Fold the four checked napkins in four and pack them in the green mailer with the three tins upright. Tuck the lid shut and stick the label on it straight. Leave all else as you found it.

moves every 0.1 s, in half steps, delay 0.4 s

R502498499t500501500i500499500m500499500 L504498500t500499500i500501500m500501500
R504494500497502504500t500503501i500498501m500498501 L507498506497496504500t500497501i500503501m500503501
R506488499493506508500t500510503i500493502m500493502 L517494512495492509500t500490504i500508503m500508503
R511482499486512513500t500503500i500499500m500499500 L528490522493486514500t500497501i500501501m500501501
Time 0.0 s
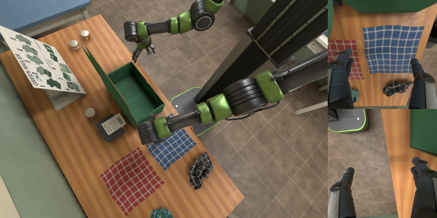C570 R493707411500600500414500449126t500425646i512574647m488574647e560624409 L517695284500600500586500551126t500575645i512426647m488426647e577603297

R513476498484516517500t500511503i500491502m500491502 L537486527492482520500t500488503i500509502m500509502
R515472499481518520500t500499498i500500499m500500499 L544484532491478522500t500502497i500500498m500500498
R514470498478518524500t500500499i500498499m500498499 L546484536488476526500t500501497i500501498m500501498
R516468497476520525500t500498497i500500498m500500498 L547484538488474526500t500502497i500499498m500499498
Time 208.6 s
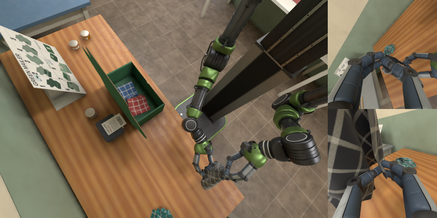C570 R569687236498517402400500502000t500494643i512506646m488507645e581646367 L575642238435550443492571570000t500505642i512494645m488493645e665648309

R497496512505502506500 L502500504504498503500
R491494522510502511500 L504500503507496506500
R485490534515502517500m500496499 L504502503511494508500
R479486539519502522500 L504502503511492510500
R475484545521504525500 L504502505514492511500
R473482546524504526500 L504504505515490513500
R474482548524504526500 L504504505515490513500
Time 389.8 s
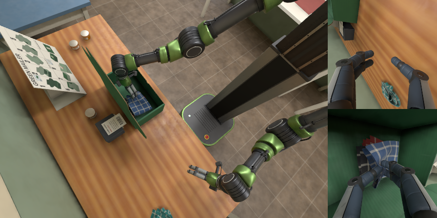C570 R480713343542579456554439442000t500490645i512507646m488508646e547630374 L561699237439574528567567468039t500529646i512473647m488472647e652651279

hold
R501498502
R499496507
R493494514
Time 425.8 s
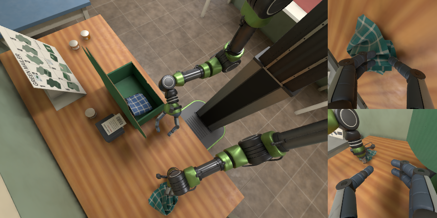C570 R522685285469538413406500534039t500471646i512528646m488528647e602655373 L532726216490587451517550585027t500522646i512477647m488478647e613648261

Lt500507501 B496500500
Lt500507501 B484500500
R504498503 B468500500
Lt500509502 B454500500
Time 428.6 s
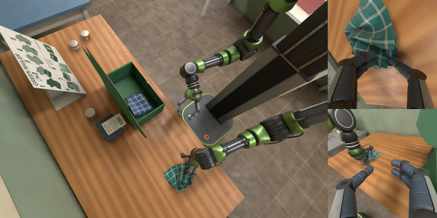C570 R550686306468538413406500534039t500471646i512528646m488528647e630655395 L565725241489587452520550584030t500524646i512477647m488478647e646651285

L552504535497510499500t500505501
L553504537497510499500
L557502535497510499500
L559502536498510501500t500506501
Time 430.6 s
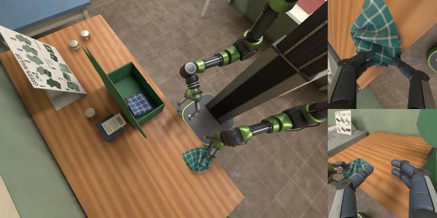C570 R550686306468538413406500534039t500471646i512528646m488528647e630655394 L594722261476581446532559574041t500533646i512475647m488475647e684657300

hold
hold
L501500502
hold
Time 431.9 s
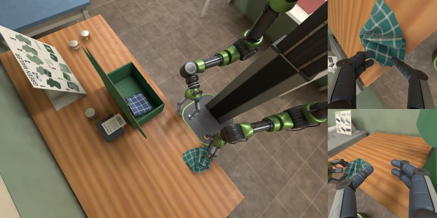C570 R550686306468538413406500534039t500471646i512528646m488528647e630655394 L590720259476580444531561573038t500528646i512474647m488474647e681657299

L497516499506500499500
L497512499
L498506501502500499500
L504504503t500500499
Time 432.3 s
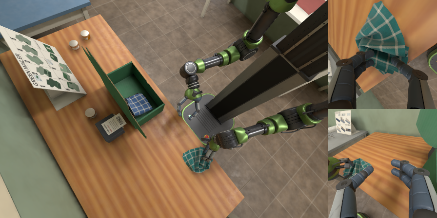C570 R550686306468538413406500534039t500471646i512528646m488528647e630655395 L587724258478584450533555577038t500528646i512474647m488474647e675657297

L509502505t500501500
L516502510t500502500
L522500514
L524500518t500503501
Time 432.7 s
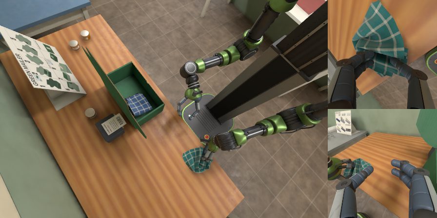C570 R550686306468538413406500534039t500471646i512528646m488528647e630655394 L587725258479585451533553578036t500526646i512474647m488474647e674657297

L523500516t500504501
L517500512
hold
L506496504498500501500t500505501i500499500m500499500
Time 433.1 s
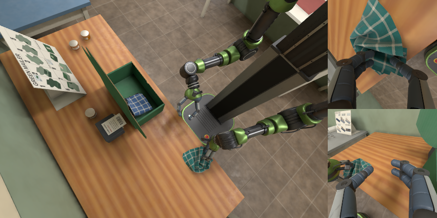C570 R550686306468538413406500534039t500471646i512528646m488528647e630655395 L589725260479585451534553578035t500526645i512474647m488474647e677657298

L506490504496500502500t500506501
L509480509491500504500t500507500
L510468513486500507500
L513462518480500509500t500500499i500499500m500499500
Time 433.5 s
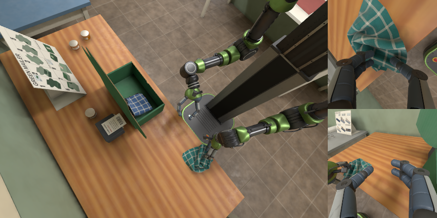C570 R550686306468538413406500534039t500471646i512528646m488528647e630655394 L591725261479585451533553578036t500526645i512473647m488473647e679657298

L518466518478500510500t500498500
L521480525474500510500i500498500m500498500
L525498530470500512500i500499500
L530514539467500514500i500499500
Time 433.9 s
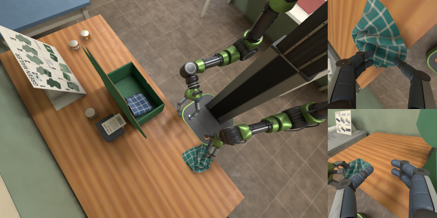C570 R550686306468538413406500534039t500471646i512528646m488528647e630655395 L592721263476580446532559574043t500533645i512473647m488473647e684657299

L536526547463500515500
L535530550464500517500i500499500
L533528546467502515500
L523522534477502513500
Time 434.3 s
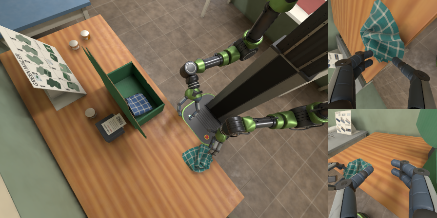C570 R550686306468538413406500534039t500471646i512528646m488528647e630655394 L596719267472569433527572563042t500530646i512471647m488471647e692656299

L516514519
hold
L502500504498500501500
hold
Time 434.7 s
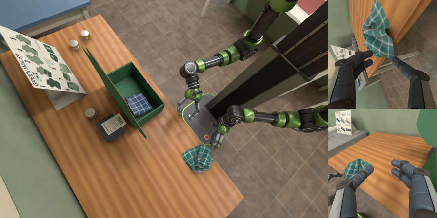C570 R551685306468538413406500534039t500471646i512528646m488528647e630655394 L601723274466552422521585548043t500530646i512471647m488471647e697655294

hold
L500500500
L500502500498500501500
L502512504489500505500
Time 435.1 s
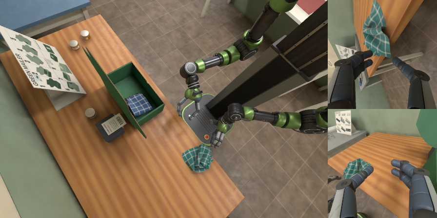C570 R550686306468538413406500534039t500471646i512528646m488528647e630655394 L602724275465550421520587546043t500530646i512471647m488471647e698655293

L504524509480502509500
L504536514468504513500
L505542515463506515500
L504540514466506516500
L503532512471504514500
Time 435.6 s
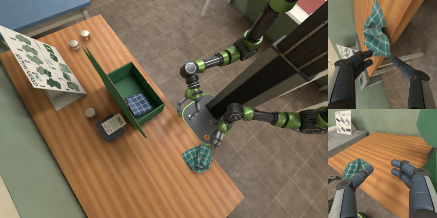C570 R550686306468538413406500534039t500471646i512528646m488528647e630655394 L602725275465547419518588543043t500530646i512471647m488471647e697655292

L501522502482502509500
L497512493
L490506478
L485504469
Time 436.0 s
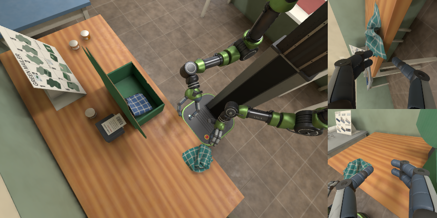C570 R550686306468538413406500534039t500471646i512528646m488528647e630655394 L602731277459527413511596524043t500530646i512471647m488471647e690656292

L483502464
L484502461
L484500466
L488500470
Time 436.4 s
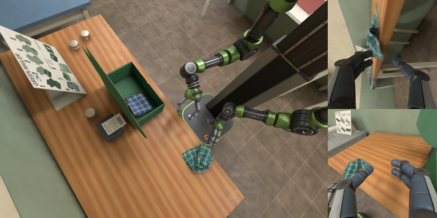C570 R550686306468538413406500534039t500471646i512528646m488528647e630655394 L601733275458521411509598519043t500530646i512471647m488471647e688656293

hold
L498500492
hold
hold
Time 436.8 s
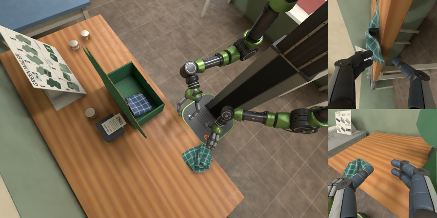C570 R550686306468538413406500534039t500471646i512528646m488528647e630655394 L598733269458521412509598519043t500530646i512471647m488471647e688656295

hold
Lt500497499i500502499m500503499
L501498502t500494499i500505499m500505499
L501496502t500499500i500501500m500501500
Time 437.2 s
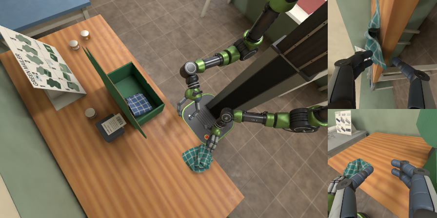C570 R550686306468538413406500534039t500471646i512528646m488528647e630655394 L597734268458521412509598519043t500530646i512471647m488471647e688656295

Lt500497500i500503500m500503500
L503496501
L503496501i500501500m500501500
L503494501t500495499i500504499m500504499
Lt500496500i500504500m500504500
L501494502m500504500
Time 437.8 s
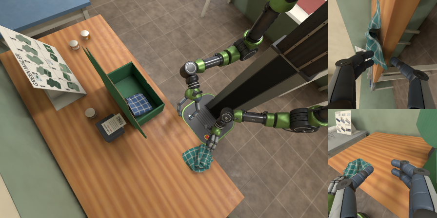C570 R550686306468538413406500534039t500471646i512528646m488528647e630655394 L597733268458521412509598519036t500527645i512474646m488474646e688656295

Lt500497501i500503501m500504501
Lt500497501i500504501m500504501
L500496500t500496500i500504500m500504500
Lt500495500i500505500m500505500
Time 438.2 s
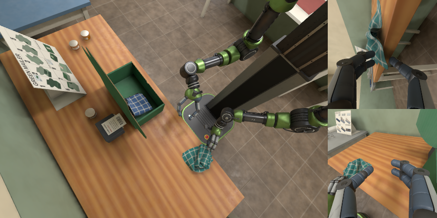C570 R550686306468538413406500534039t500471646i512528646m488528647e630655394 L597733268458521412509598519028t500522645i512477646m488478646e689656294

L503494501t500498499i500502499m500502499
Lt500495499i500504499m500504499
L503494501t500495500i500505500m500505500
Lt500496500
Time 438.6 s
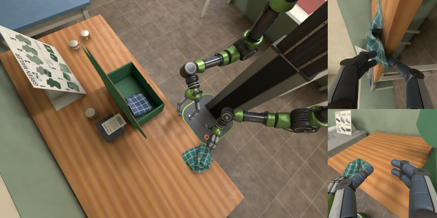C570 R550686306468538413406500534039t500471646i512528646m488528647e630655394 L597732268458521412509598519020t500519645i512481647m488482647e689656294

L501496502t500497501i500504501m500504501
L501496502t500496500i500505500m500505500
L501496502t500496500i500505500m500505500
Lt500495500i500506500m500506500
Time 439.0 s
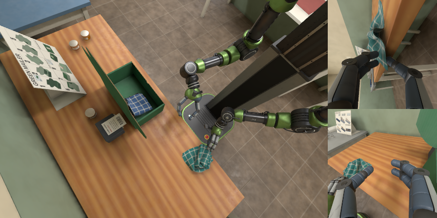C570 R550686306468538413406500534039t500471646i512528646m488528647e630655394 L597731268458521412509598519011t500514645i512485646m488486646e689656294

Lt500496500i500505500m500506500
Lt500496500i500506500m500506500
L500498500t500495500i500506500m500506500
Li500506499m500505499
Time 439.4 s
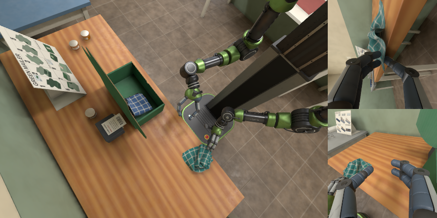C570 R550686306468538413406500534039t500471646i512528646m488528647e630655394 L597731268458521412509598519001t500509645i512491647m488492647e690656294

Lt500498499i500503499m500503499
Lt500493497i500506497m500507497
Lt500490495i500509496m500510496
Lt500488495i500510496m500511495
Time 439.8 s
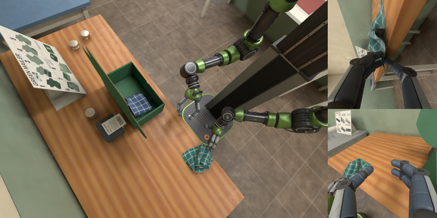C570 R551685306468538413406500534039t500471646i512528646m488528647e630655394 L598731268458521412509598519000t500508647i512495648m488496648e690656294

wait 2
L499486498502500499500
L499474498
L496460497504500498500
L496452497506500499500
L496444495t500491496i500507496m500508496
L491438495504498498500t500493497i500505497m500506497
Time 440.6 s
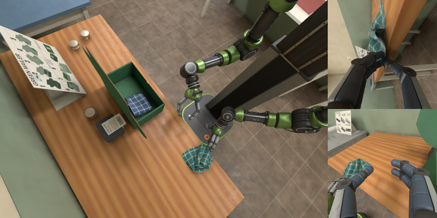C570 R551686306468538413406500534039t500471646i512528646m488528647e630655394 L598730268458522412510598519000t500507646i512496648m488497648e691656294

L485428492504498498500
L477422489i500506498
L471414485502498499500
L465408483502498499500
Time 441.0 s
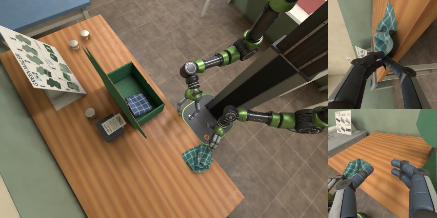C570 R550686306468538413406500534039t500471646i512528646m488528647e630655394 L597722268458525412510597522000t500507646i512496648m488497648e695655293

L461404483502498499500
L458402482502496499500
L458404482502496499500
L458404482502496499500
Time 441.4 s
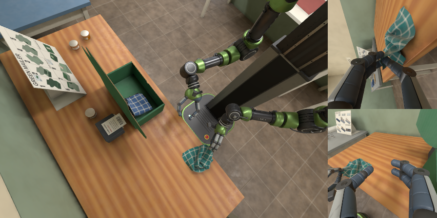C570 R550686306468538413406500534039t500471646i512528646m488528647e630655394 L593709266460527413511596524000t500507646i512496648m488496648e695655294

R502500499 L456404486503496501500
R503500496498500501500 L454404486501494502500
R506502493 L450400488499492503500
R508504489496500502500 L447398490498492505500
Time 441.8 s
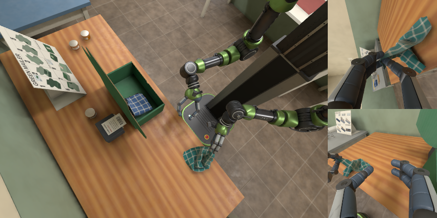C570 R550686306468538413406500534039t500471646i512528646m488528647e630655394 L586693263461528412511596526000t500507646i512496648m488496648e690656296

R511508486495502503500 L443398492498490505500
R513508485495502503500 L441400492498490505500
R514510482493502503500 L440402495500488504500
R515510480493500503500 L443408496499488507500
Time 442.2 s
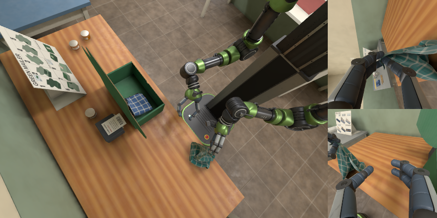C570 R551686305468537413406500534039t500471646i512528646m488528647e630655395 L578677260464529411510596527000t500507646i512496648m488496648e680657298

R515512480493502503500 L446416499499490507500
R517510479493502503500 L451428499498490505500
R517510479493502503500 L456438501498490505500
R517510479493500503500 L461446501498490505500
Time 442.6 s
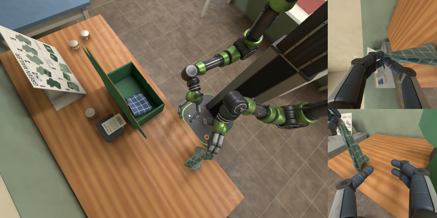C570 R552687302467533412406500535039t500471646i512528646m488528647e630655396 L568661259468528409505596527000t500507646i512496648m488496648e664656299

R513510481492500502500 L463452502499492507500
R512508483493500503500 L465458501501492506500
R510506484 L470466501500492504500
R510504489496502502500 L477472502500494504500
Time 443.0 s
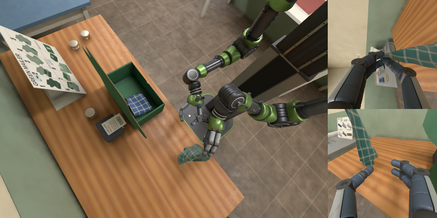C570 R555689299465529411407500536039t500471646i512528646m488528647e630654398 L559649259473526407501596527000t500507646i512496648m488497648e651653300

L487482502
R505500497498500501500
hold
hold
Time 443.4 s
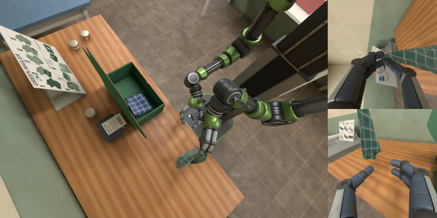C570 R556691296465525410407500536039t500471646i512528646m488528647e629655398 L553642259477525406496596527000t500507646i512496648m488497648e643651301

hold
hold
hold
hold
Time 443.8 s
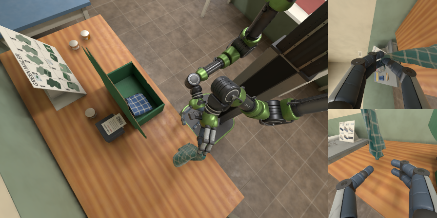C570 R557691295465524410407500536039t500471646i512528646m488528647e629655399 L552641259477525406495596526000t500507646i512496648m488497648e642650301

L504500500
hold
hold
hold
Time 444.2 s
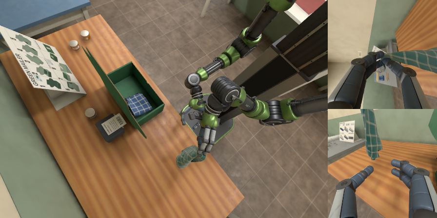C570 R557691295465524410407500536039t500471646i512528646m488528647e629655398 L552641259477525406495596526000t500507646i512496648m488497648e642650301

hold
hold
hold
hold
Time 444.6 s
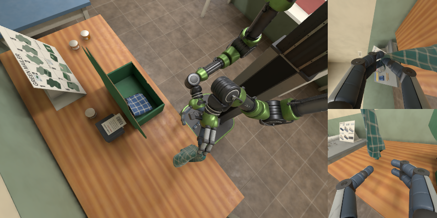C570 R557691295465524410407500536039t500471646i512528646m488528647e629655398 L552641259477525406495596526000t500507646i512496648m488497648e642650301

hold
hold
hold
hold
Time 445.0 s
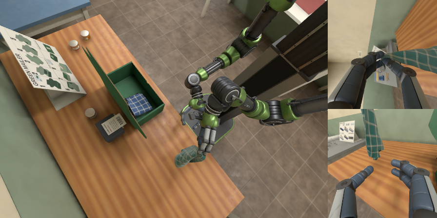C570 R557691295465524410407500536039t500471646i512528646m488528647e629655398 L552641259477525406495596526000t500507646i512496648m488497648e642650301

hold
hold
hold
hold
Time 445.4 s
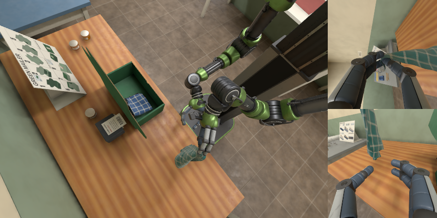C570 R557691295465524410407500536039t500471646i512528646m488528647e629655398 L552641259477525406495596526000t500507646i512496648m488497648e642650301

hold
hold
hold
hold
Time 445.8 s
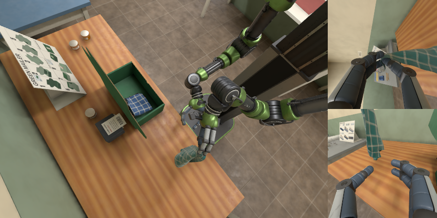C570 R557691295465524410407500536039t500471646i512528646m488528647e629655398 L552641259477525406495596526000t500507646i512496648m488497648e642650301

hold
hold
hold
hold
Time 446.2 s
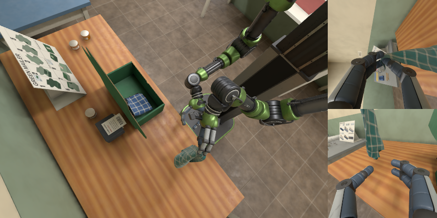C570 R557691295465524410407500536039t500471646i512528646m488528647e629655398 L552641259477525406495596526000t500507646i512496648m488497648e642650301

hold
hold
hold
hold
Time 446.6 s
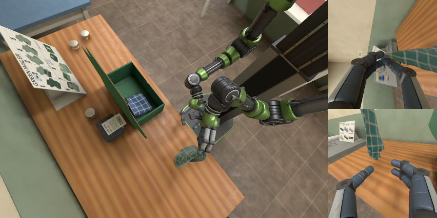C570 R557691295465524410407500536039t500471646i512528646m488528647e629655398 L552641259477525406495596526000t500507646i512496648m488497648e642650301

hold
hold
R503496496500502500500t500501500 L500498500501492502500
R505494491500504500500m500499500 L497500499503486505500
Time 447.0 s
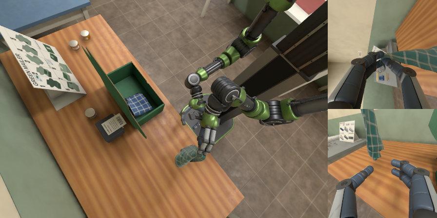C570 R557691295465524410407500536039t500471646i512528646m488528647e629655398 L552641259477525406495596526000t500507646i512496648m488497648e642650301

R507490488502506499500t500505499i500497500m500497500 L495500498503478507500
R510488484502508499500t500501500i500501500m500499500 L492502497504474509500
R509486482502510499500t500504499i500497500m500497500 L492500497505470511500
R510486480502510499500t500501500i500500501m500499500 L490500498506468513500
R510486480502510499500t500499500i500498500 L490500498506468513500
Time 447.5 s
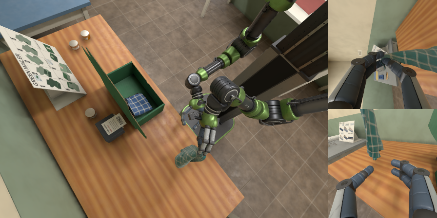C570 R557691294463524410407500538039t500472646i512527646m488527647e629654399 L552641259481525405493596527000t500507646i512496648m488497648e640649301

R510486480502510499500t500499500i500499500 L490500498506468513500
R511488481502510499500 L492502497505468511500
R511488481502508499500 L492500497505470511500
R508488485502506499500t500503499i500497499m500497499 L494500496506476508500
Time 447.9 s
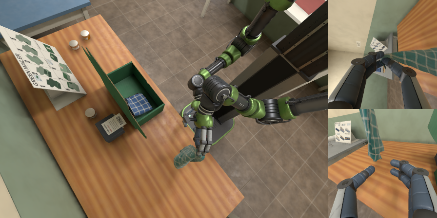C570 R558689291459526413410500543033t500475645i512526647m488525647e629654402 L550641258496527404482594527000t500507646i512496648m488497648e633646301

R507490488500506500500t500501500i500499500m500499500 L496500497505482506500
Rt500502500i500498500m500498500 L499500498
Rt500505499i500496499m500496499 L502498499501494502500
Rt500500501i500500501m500500501
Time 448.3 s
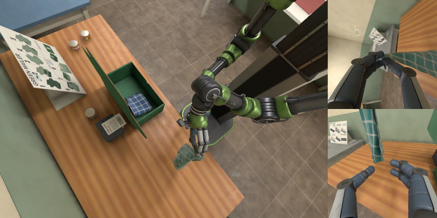C570 R559687288454527415412500547034t500474645i512525647m488525647e628654404 L549642258512530405471592526000t500507646i512495648m488497648e626642301

Ri500501500m500501500
Rt500497501
Ri500501500m500501500
hold
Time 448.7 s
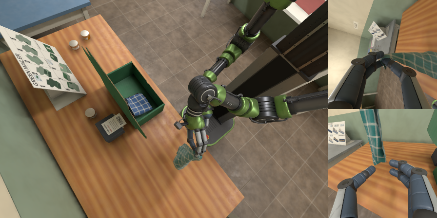C570 R560686287453527416413500549027t500478644i512522646m488522646e628654405 L548642258517532407468591526000t500507646i512495648m488497648e624641301

hold
R504500498
hold
hold
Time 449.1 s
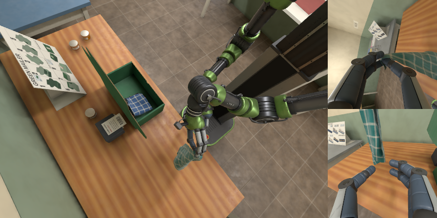C570 R560686287453527416413500549031t500475646i512524646m488523646e628654405 L548642258518532407468591525000t500507646i512495648m488497648e624641301

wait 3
R491498491502502499500
R481496478504504498500t500501500i500499500
R468494464504508498500m500499500
R462494458504510498500 L502500499
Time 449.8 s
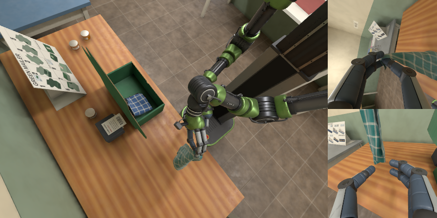C570 R560686287453527416413500549032t500475646i512524647m488524646e628654405 L548642258518532407468591525000t500507646i512495648m488497648e624641301

R462494458504510498500t500504499i500497499m500497499
R466494461t500501500i500499500m500499500
R473496466502504499500
R477500471
